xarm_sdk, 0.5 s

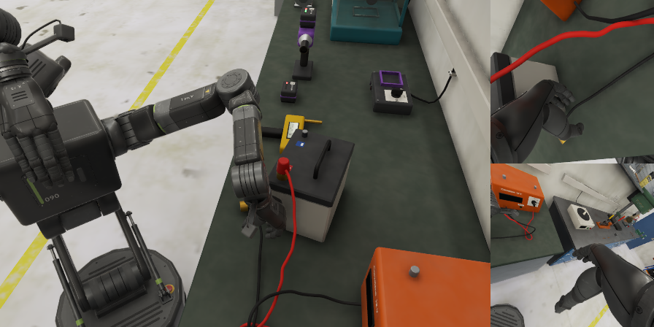R 369 27 1303, 0 0 -100, 100 0 0, 96, tips 15 -12 123, 21 106 124, 4 106 125, -13 107 122, -28 104 102. L 468 380 955, -42 -20 -89, -48 -78 40, 48, tips 15 -15 124, 21 -78 125, 4 -79 125, -12 -79 122, -28 -80 109. Camera 960 50 1731, -63 38 -68, 53 85 -1
right.set_servo_cartesian([369.5, 26.8, 1302.7, -179.9, 0.0, 90.0])
right.set_gripper_position(850)
right.move_thumb(14.9, -12.0, 123.1)
right.move_index(21.1, 105.6, 124.2)
right.move_middle(3.9, 106.3, 125.3)
right.move_ring(-12.6, 106.7, 121.6)
right.move_little(-28.2, 104.4, 102.2)
left.set_servo_cartesian([468.3, 380.4, 954.8, 155.8, 13.3, -37.2])
left.set_gripper_position(427)
left.move_thumb(15.2, -15.3, 124.3)
left.move_index(20.9, -78.3, 125.4)
left.move_middle(4.3, -78.8, 124.9)
left.move_ring(-12.4, -78.8, 121.9)
left.move_little(-27.8, -80.5, 109.3)

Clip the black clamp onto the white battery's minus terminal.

right.set_servo_cartesian([369.0, 26.6, 1302.9, -179.9, 0.0, 90.0])
left.set_servo_cartesian([469.1, 382.6, 950.1, 155.7, 13.1, -37.0])
left.set_gripper_position(417)
left.move_thumb(15.2, -16.8, 124.3)
left.move_index(20.9, -76.8, 125.4)
left.move_middle(4.3, -77.8, 124.9)
left.move_ring(-12.4, -77.3, 121.9)
left.move_little(-27.8, -79.0, 109.3)
